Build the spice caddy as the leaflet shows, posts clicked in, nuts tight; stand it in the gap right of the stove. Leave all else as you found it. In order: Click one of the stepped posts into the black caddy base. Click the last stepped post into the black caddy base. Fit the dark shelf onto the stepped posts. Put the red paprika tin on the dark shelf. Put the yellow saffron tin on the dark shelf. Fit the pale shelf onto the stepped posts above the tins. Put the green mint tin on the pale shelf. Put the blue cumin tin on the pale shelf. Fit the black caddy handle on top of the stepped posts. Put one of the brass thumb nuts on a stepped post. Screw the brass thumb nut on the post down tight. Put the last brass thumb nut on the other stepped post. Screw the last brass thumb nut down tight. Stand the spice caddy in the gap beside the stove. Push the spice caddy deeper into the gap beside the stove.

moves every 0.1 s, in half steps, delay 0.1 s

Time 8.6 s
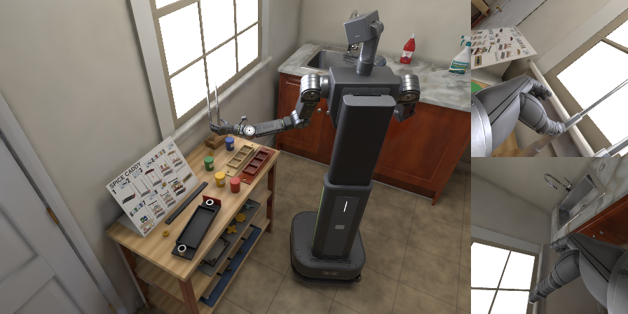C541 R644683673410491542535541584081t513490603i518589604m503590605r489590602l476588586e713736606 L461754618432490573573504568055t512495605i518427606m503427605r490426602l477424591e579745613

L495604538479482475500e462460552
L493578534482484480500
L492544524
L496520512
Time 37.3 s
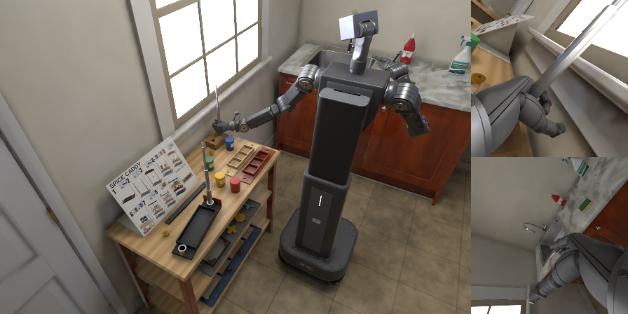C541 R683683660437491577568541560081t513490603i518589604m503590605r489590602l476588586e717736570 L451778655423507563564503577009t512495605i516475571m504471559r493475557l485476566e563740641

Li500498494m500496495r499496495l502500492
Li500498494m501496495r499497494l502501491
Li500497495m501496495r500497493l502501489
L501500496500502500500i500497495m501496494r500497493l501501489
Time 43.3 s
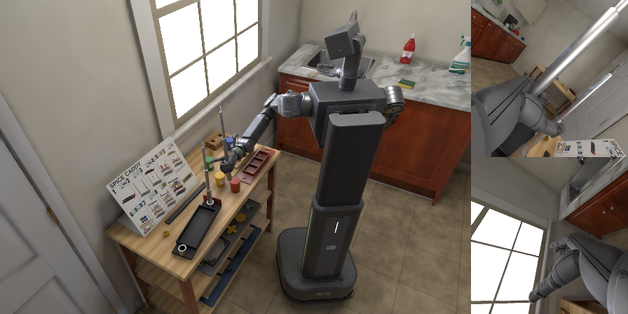C541 R599683639404491527521541589081t513490603i518589604m503590605r489590602l476588586e681736586 L467737502406507467467503594016t512495605i517466556m504467556r491471554l482470555e542717601

B476501552
B480501542
B485501532
B490501521
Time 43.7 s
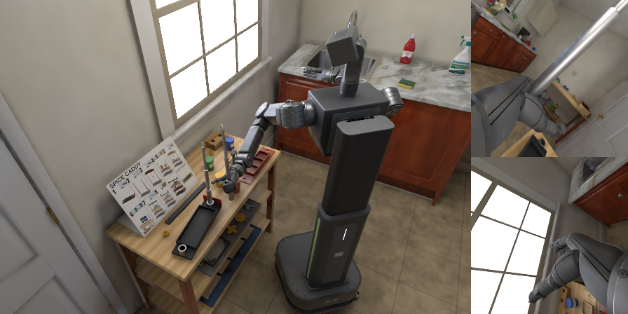C541 R581683626401491511507541591081t513490603i518589604m503590605r489590602l476588586e668736586 L472737470412507452452503588015t512495605i517466556m504467556r491471554l482470555e529716576

B496500510
B507497483
B512495471
hold
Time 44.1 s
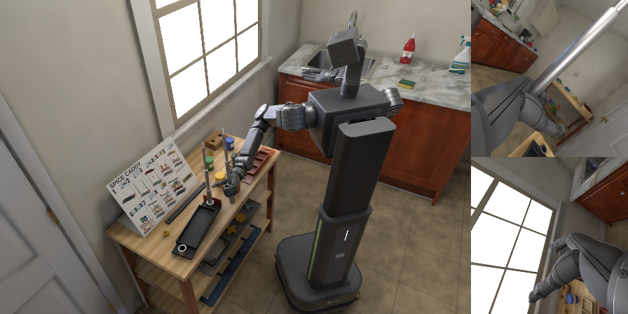C541 R583683626401491513508540591081t513490603i518589604m503590605r489590602l476588586e668736586 L472738472412507454454503589016t512495605i517466556m504467556r491471554l482470555e530717576

hold
hold
hold
hold
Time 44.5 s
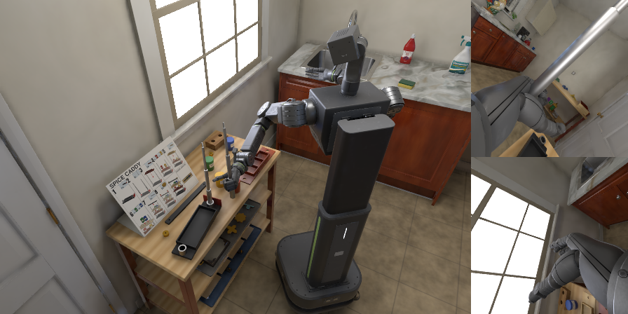C541 R586683629402491515510540591081t513490603i518589604m503590605r489590602l476588586e671736586 L472737476411507455455503589016t512495605i517466556m504467556r491471554l482470555e532717580

hold
hold
hold
hold
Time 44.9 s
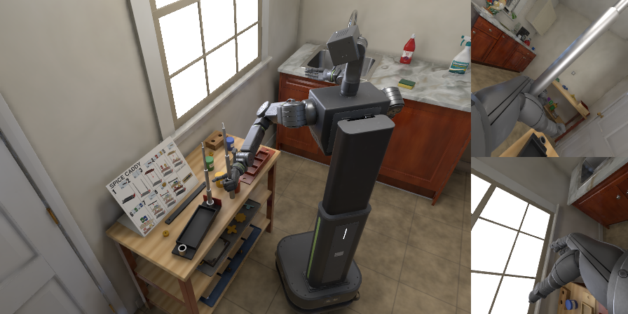C541 R585684630402491515510541591081t513490603i518589604m503590605r489590602l476588586e671736586 L472737477411507455455503589016t512495605i517466556m504467556r491471554l482470555e532716580

hold
hold
hold
hold
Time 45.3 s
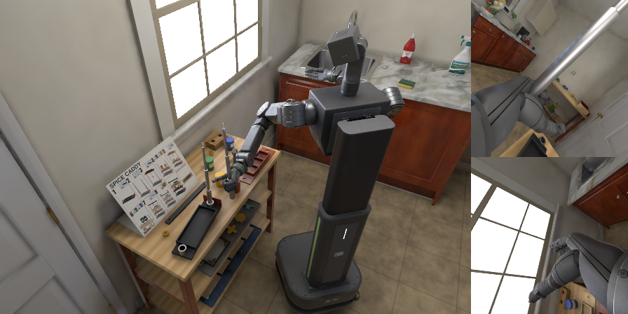C541 R585683629402491515510541591081t513490603i518589604m503590605r489590602l476588586e671736586 L472737476411507455455503589016t512495605i517466556m504467556r491471554l482470555e532717580

hold
hold
hold
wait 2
L492510494500504500500
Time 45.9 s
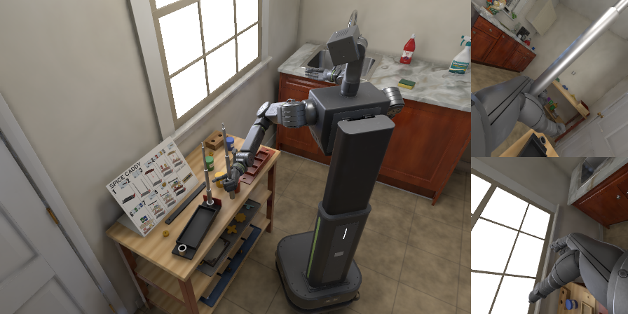C541 R585683629402491515510541591081t513490603i518589604m503590605r489590602l476588586e671736586 L472737476411507455455503589016t512495605i517466556m504467556r491471554l482470555e532717580

L481520486500510500500
L458532472500516500500
L437538457501520498500
L416542442501522498500
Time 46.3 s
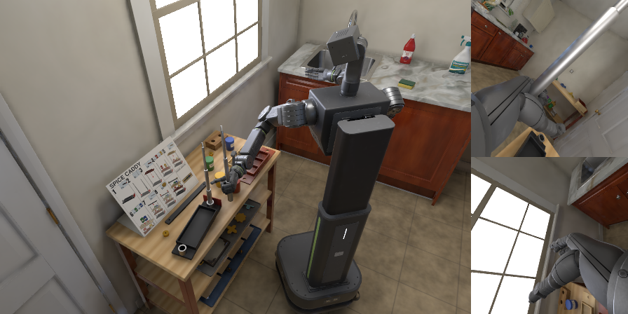C541 R585683629402491515510541591081t513490603i518589604m503590605r489590602l476588586e671736586 L469740475409506459459503591016t512495605i517466556m504467556r491471554l482470555e534723576

L402544431501524498500
L392542424501524498500
L387538421501526498500
L385536419500528497500
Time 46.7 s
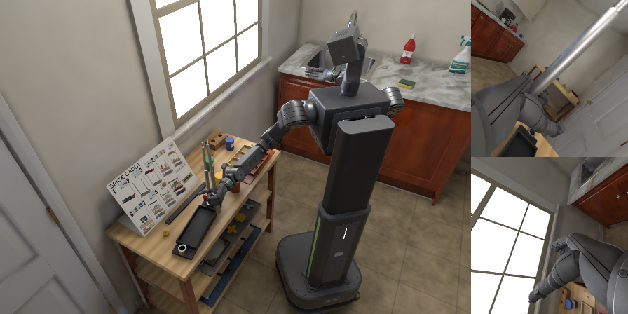C541 R585683629401491515510541591081t513490603i518589604m503590605r489590602l476588586e671736586 L451748463404506472472503596016t512495605i517466556m504467556r491471554l482470555e534745550

L385534419500532497500e476550322
L385534419500534497500e471530318
L388536423501536498500
L399538432501536498500
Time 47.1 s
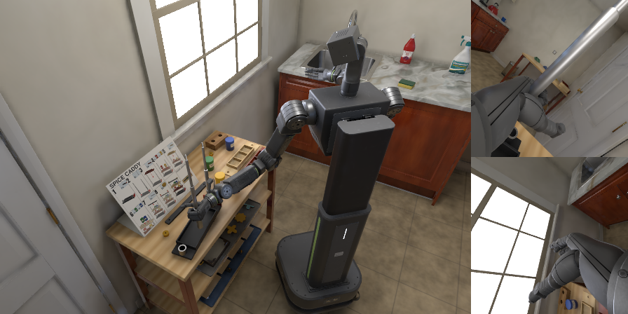C541 R585683629401491515510541591081t513490603i518589604m503590605r489590602l476588586e671736586 L433753452401506487487504599016t512495605i517466556m504467556r491471554l482470555e530751529

L418538443501534498500
L442536461500528497500
L464532474500522497500
L482522487
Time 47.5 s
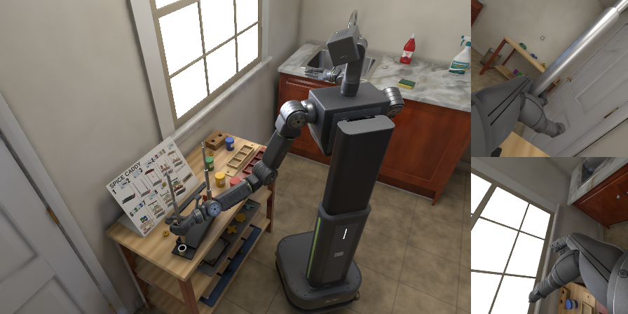C541 R585683629401491515510541591081t513490603i518589604m503590605r489590602l476588586e671736586 L418760443400505506506504600016t512495605i517466556m504467556r491471554l482470555e523749506

hold
hold
hold
hold
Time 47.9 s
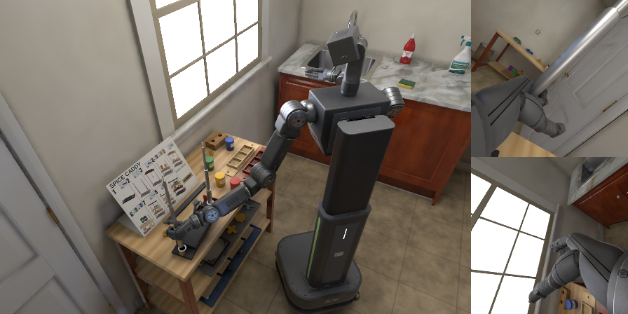C541 R585683629402491515510541591081t513490603i518589604m503590605r489590602l476588586e671736586 L416763442401506511512504599016t512495605i517466556m504467556r491471554l482470555e521747501

L504510498504500501500
L507522497507500500500
L508528499509500501500
L506528499
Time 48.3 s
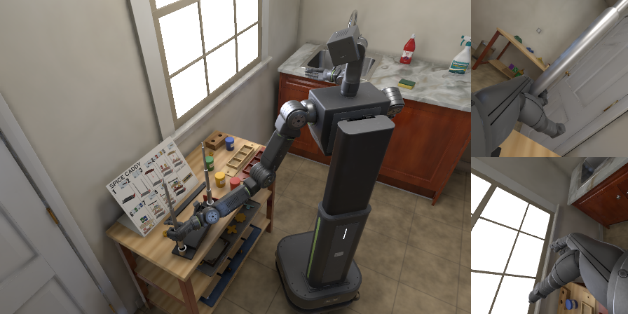C541 R585683629402491515510541591081t513490603i518589604m503590605r489590602l476588586e671736586 L416765442401505512512501599016t512495605i517466556m504467556r491471554l482470555e521747501

L506526499
L503522500
hold
L503508500
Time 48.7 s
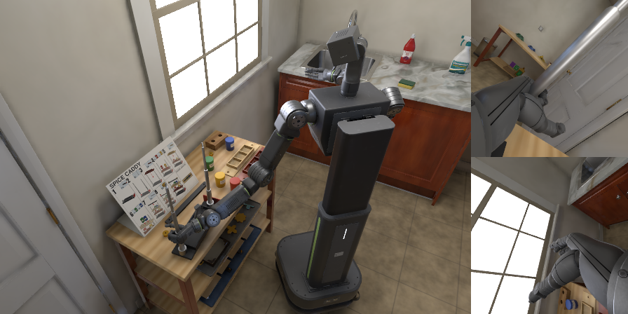C541 R585683629402491515510541591081t513490603i518589604m503590605r489590602l476588586e671736586 L416770442401505512512500599015t512495605i517466556m504467556r491471554l482470555e519746502

hold
hold
hold
L503514500
L503530500
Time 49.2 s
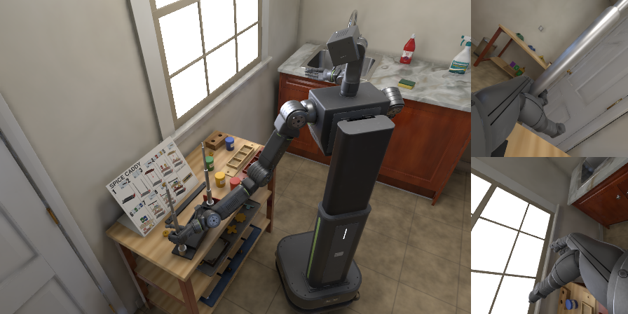C541 R585683629402491515510541591081t513490603i518589604m503590605r489590602l476588586e671736586 L416770442401505512512500599016t512495605i517466556m504467556r491471554l482470555e518746502

L501540498
L501538498
L501534498
L504538501
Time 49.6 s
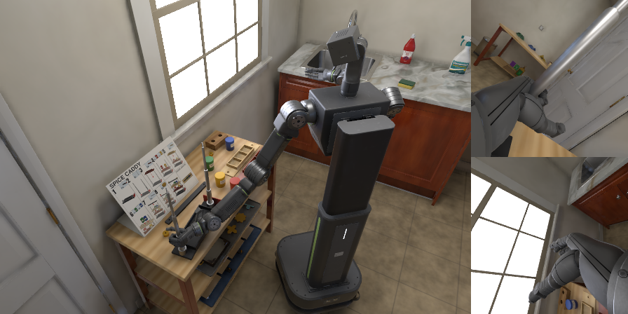C541 R585683629402491515510541591081t513490603i518589604m503590605r489590602l476588586e671736586 L416775442401504512512500599016t512495605i517466556m504467556r491471553l482470555e514743501

L502538501
L503536500
L503526500
L503514500
